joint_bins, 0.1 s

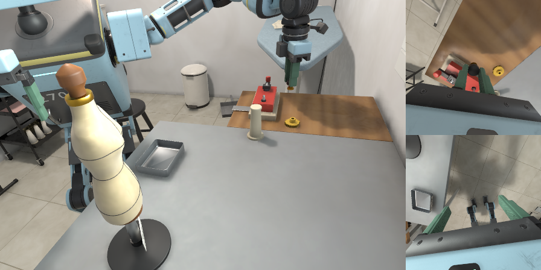R joints 152 10 -90 81 -65 98 -106, 498 5 192, 0 0 -100, 0 -100 0, 110. L joints 53 116 -31 85 116 -82 65, 355 680 91, 0 0 -100, 99 -12 0, 24. Torso joints 262. Base. Camera 1003 292 410, -82 14 -56, 23 97 -10

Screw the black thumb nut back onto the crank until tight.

128 128 128 128 128 128 128 255 130 137 124 134 135 129 157 34 128 128 128 128
